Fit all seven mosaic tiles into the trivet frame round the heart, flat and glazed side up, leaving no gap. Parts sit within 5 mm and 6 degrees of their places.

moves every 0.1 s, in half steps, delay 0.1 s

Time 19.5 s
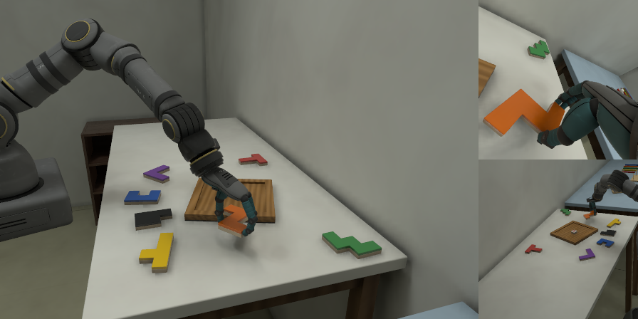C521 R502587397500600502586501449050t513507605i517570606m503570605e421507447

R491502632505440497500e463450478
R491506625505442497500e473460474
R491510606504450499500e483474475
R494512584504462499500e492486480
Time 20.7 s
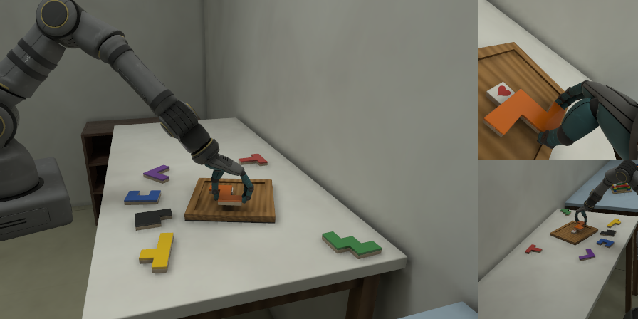C521 R499590428500600506600500496050t513507605i517570606m503570605e413496441

R502500501
R502502501503500499500t500519498
R502506501
R501510498
R500510500
R500510500
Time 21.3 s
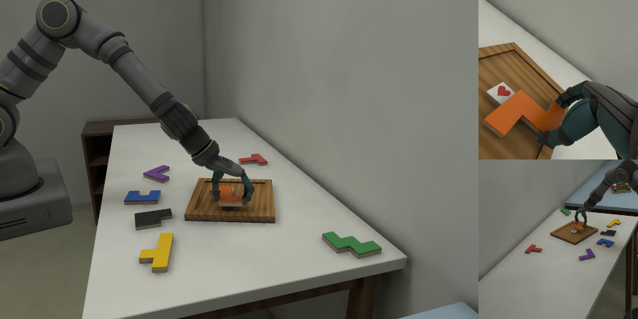C521 R499591428501600507600500496050t512507605i517570606m503570605e414496440

R499508502
R499508502
R499508502
R500510500
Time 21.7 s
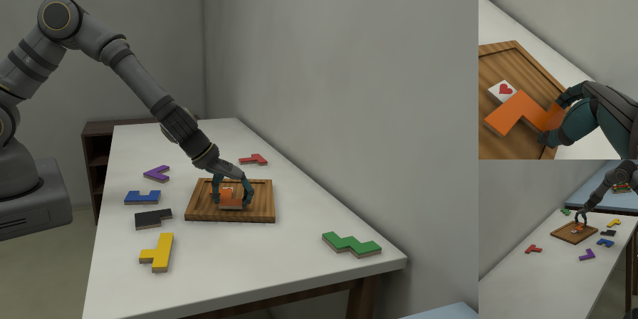C521 R499593429501600508600500496050t512507605i517569606m503570605e415497440

R501512498
R501510498
R500506500
R500502500
